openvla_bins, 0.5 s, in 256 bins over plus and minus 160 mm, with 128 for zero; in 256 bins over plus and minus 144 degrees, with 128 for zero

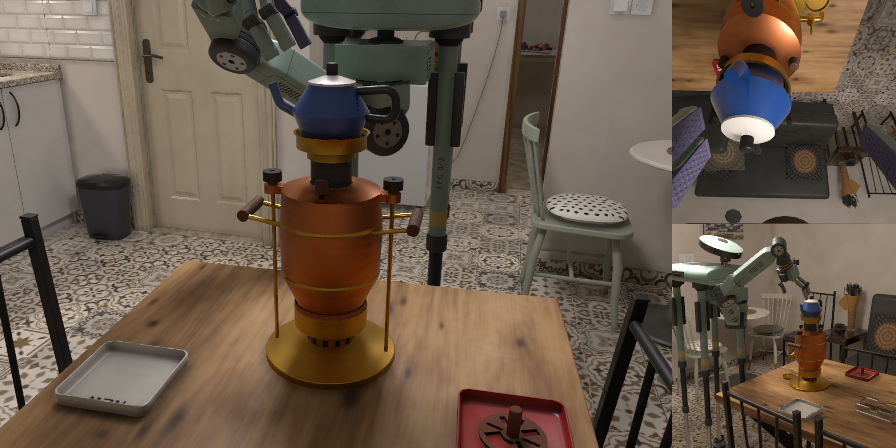R -58 -245 836, 48 85 21, 20 -34 92, 120. Base. Camera 522, 1 -94 -35

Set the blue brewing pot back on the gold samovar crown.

126 100 207 128 128 128 254 128 128 128
